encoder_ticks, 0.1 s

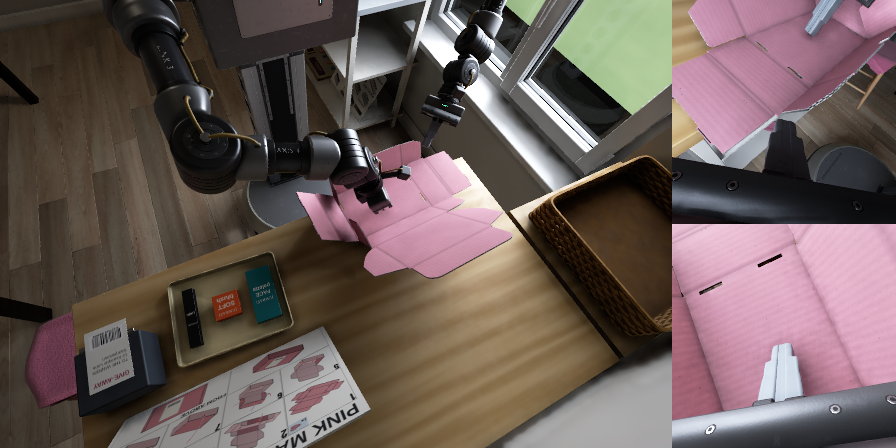R joints 76 3 -101 86 -48 -12 -95, 490 110 18, 8 47 -88, 99 -15 1, 0. L joints 52 82 -109 124 8 -1 -130, 366 318 30, 50 -65 -58, -79 -61 0, 0. Torso joints 734. Base. Camera 796 -209 720, -38 22 -90, 42 91 4
2914,2082,901,3022,1500,1909,962,0,2635,2986,806,3457,2136,2041,564,0,734,0,0,2048

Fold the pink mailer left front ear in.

2909,2080,897,3013,1501,1912,958,0,2613,2992,797,3474,2172,2017,554,0,733,0,0,2048
